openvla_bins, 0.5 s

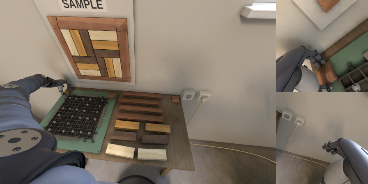R 464 128 248, 0 68 73, 41 -67 62, 96, tips 15 -12 123, 21 106 124, 4 106 125, -13 107 122, -28 104 102. L -545 -5 858, -1 70 72, -12 71 -69, 45, tips 15 -17 124, 24 -77 126, 6 -77 125, -10 -42 58, -22 -41 52. Base. Head 24 47. Camera 655, 0 -68 -73

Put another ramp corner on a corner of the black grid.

128 128 128 128 128 128 255 128 128 128 128 128 128 128 128 128 128 128 128 128 128 128 128 130 130 128 128 128 140 127 138 129 128 122 128 128 121 129 128 128 128 128 128 128 128 128 128 128 128
